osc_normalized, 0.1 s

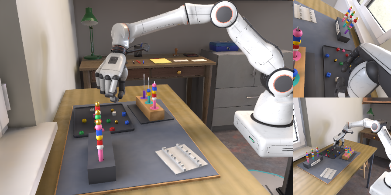R 724 13 75, 0 -1 -100, 32 95 -1, 7, tips 24 47 155, 25 87 156, 9 62 105, -14 57 94, -30 56 84. Base. Camera 623 981 427, -2 -94 -33, -100 2 0

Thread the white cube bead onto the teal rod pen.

[0.044, 0.012, -0.060, 0.007, -0.008, 0.061, 0.91, 0.000, 0.000, 0.000, 0.000, 0.000, 0.000, 0.000, 0.000, 0.000, 0.000, 0.000, 0.000, 0.000, 0.000, 0.000, 0.000, 0.000, 0.000]
